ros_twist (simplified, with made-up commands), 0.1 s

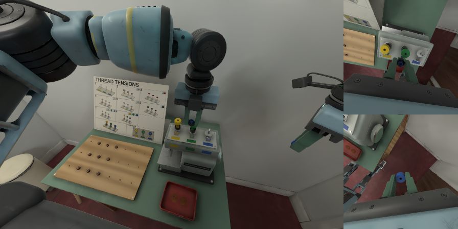R 449 -267 252, 1 0 -100, 75 -66 0, 25. L 480 16 240, -1 1 -100, 0 -100 -1, 21. Base. Head 13 41. Camera 203 19 505, 73 17 -66, 23 -97 0

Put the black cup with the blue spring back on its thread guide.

right_twist: {linear: {x: 0.000, y: 0.000, z: 0.000}, angular: {x: 0.00, y: 0.00, z: 0.00}}
right_gripper: {position: 0.018}
left_twist: {linear: {x: 0.051, y: -0.168, z: 0.007}, angular: {x: 0.00, y: 0.00, z: 0.00}}
left_gripper: {position: 0.019}
cmd_vel: {linear: {x: 0.000, y: 0.000}, angular: {z: 0.00}}
head: {pan: 0.00, tilt: 0.00}
